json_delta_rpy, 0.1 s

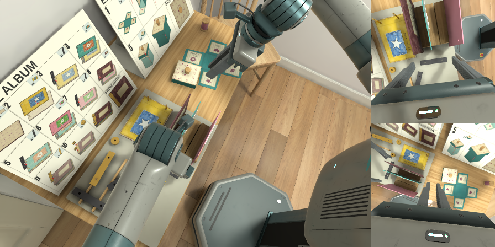R 517 -157 207, 33 6 -94, 27 -96 3, 20. L 501 103 67, 0 -18 -98, -100 -1 0, 123. Base. Camera 433 277 732, 11 -42 -90, -86 -50 13

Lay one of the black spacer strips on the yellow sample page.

{"left": {"position": {"x": -0.3, "y": 0.0, "z": -2.6}}}
